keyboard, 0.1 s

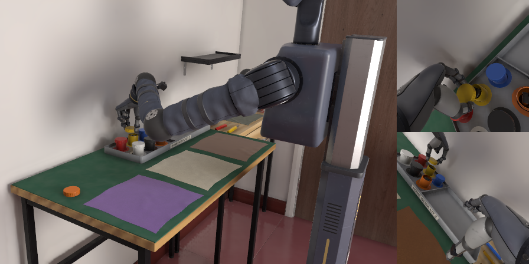R 62 419 1585, -29 96 2, -95 -29 7, 96, tips 15 -12 123, 21 106 124, 4 106 125, -13 107 122, -28 104 102. L -238 452 1409, 1 100 0, 73 0 -68, 37, tips 17 -19 124, 22 -71 125, 7 -72 125, -10 -43 56, -22 -42 51. Base. Camera 541, 2 31 95, 100 -5 0

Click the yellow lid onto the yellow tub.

L> d2 f4 w3 x15 thumb -1 0 0 middle 1 -1 1
